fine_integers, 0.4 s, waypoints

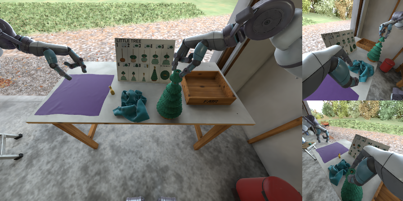R 582 -114 307, -24 45 -86, 87 49 1, 14, tips 22 34 153, 23 81 155, 9 56 79. L 628 355 259, -42 -48 -77, -75 66 1, 31, tips 21 -22 153, 22 -94 155, 9 -54 93. Base. Head 0 52. Camera 218 0 564, 62 0 -78, 0 -100 0
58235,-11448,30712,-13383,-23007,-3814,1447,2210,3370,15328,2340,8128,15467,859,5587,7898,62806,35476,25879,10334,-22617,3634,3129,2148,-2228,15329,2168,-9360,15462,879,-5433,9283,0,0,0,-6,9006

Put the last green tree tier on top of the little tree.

58235,-11448,28712,-13480,-23014,-3783,0,2212,3573,15327,2339,7930,15466,860,5597,7901,62830,35401,25944,10333,-22615,3632,3200,2164,-2168,15330,2143,-9351,15448,878,-5438,9299,2,0,0,-145,8880
